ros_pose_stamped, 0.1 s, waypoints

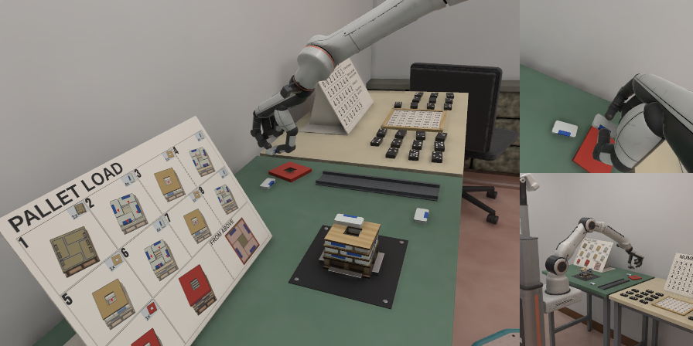R 840 -50 74, 2 0 -100, 96 -27 2, 9, tips 25 44 154, 26 86 156, 9 62 91, -14 59 81, -31 59 73. Base. Camera 419 871 483, 41 -81 -42, -90 -42 -9
pose: {position: {x: 0.8399, y: -0.0500, z: 0.0739}, orientation: {x: 0.797, y: 0.603, z: 0.009, w: 0.004}}
gripper: {position: 0.0086}
thumb: {thumb_x: 0.0247, thumb_y: 0.0440, thumb_z: 0.1543}
index: {index_x: 0.0255, index_y: 0.0856, index_z: 0.1560}
middle: {middle_x: 0.0092, middle_y: 0.0623, middle_z: 0.0906}
ring: {ring_x: -0.0142, ring_y: 0.0587, ring_z: 0.0806}
little: {little_x: -0.0308, little_y: 0.0589, little_z: 0.0733}
base: {forward: 0.0000, left: 0.0000, turn_left: 0.000}

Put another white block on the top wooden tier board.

pose: {position: {x: 0.8046, y: -0.0093, z: 0.0922}, orientation: {x: 0.841, y: 0.541, z: 0.002, w: 0.000}}
gripper: {position: 0.0000}
thumb: {thumb_x: 0.0253, thumb_y: 0.0500, thumb_z: 0.1521}
index: {index_x: 0.0263, index_y: 0.0807, index_z: 0.1539}
middle: {middle_x: 0.0092, middle_y: 0.0642, middle_z: 0.0888}
ring: {ring_x: -0.0141, ring_y: 0.0606, ring_z: 0.0789}
little: {little_x: -0.0302, little_y: 0.0588, little_z: 0.0731}
base: {forward: -0.0005, left: -0.0009, turn_left: 0.000}
